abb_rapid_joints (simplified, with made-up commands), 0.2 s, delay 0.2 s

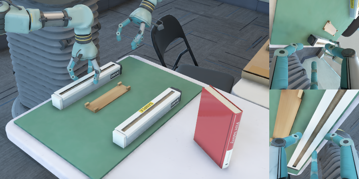R joints 82 51 -96 117 -131 97 44, 435 -243 60, 2 0 -100, -99 11 -2, 68, tips 0 -46 147, 34 20 146, -35 21 146. L joints 73 32 -80 101 -99 66 6, 476 -17 126, -7 -68 -73, 82 -46 34, 70, tips 0 43 147, 37 -21 147, -37 -22 147. Torso joints 213. Camera 1152 -1029 727, -44 69 -57, 83 55 2
T_ROB_R: MoveAbsJ [81.9,51.0,-96.2,116.6,-131.2,97.0,43.9], v10, fine, tool0;
T_ROB_R: g_MoveTo 68.2;
T_ROB_R: Set_thumb [0.0,-46.3,147.1];
T_ROB_R: Set_index [34.2,20.3,146.1];
T_ROB_R: Set_middle [-34.5,20.8,146.1];
T_ROB_L: MoveAbsJ [72.6,32.3,-80.1,100.5,-98.6,65.9,5.6], v10, fine, tool0;
T_ROB_L: g_MoveTo 69.7;
T_ROB_L: Set_thumb [0.0,42.6,146.8];
T_ROB_L: Set_index [37.4,-21.3,147.1];
T_ROB_L: Set_middle [-37.0,-21.5,147.1];
Set_torso [212.8];

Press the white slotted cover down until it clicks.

T_ROB_R: g_MoveTo 81.0;
T_ROB_R: Set_thumb [0.0,-48.5,146.2];
T_ROB_R: Set_index [42.2,24.3,146.1];
T_ROB_R: Set_middle [-42.5,24.8,146.1];
T_ROB_L: g_MoveTo 69.6;
T_ROB_L: Set_thumb [0.0,42.7,146.7];
T_ROB_L: Set_index [37.6,-21.3,147.1];
T_ROB_L: Set_middle [-37.1,-21.6,147.1];
